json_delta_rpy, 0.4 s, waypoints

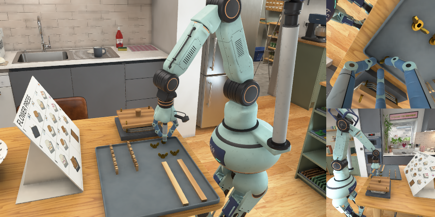R 345 51 983, -5 -13 -99, 98 19 -8, 23, tips 0 -20 147, 17 10 146, -17 10 147. Base. Camera 654 996 1545, -28 -87 -40, -96 29 2

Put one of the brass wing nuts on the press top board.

{"arm": {"position": {"x": 0.8, "y": 11.3, "z": 4.2}, "rotation": {"roll": 0.5, "pitch": -0.3, "yaw": 0.0}, "index": {"index_x": 0.5, "index_y": -0.1, "index_z": 0.9}, "middle": {"middle_x": -0.3, "middle_y": 0.1, "middle_z": 0.1}}, "base": {"forward": -0.2, "left": 0.0, "turn_left": 0.0}}
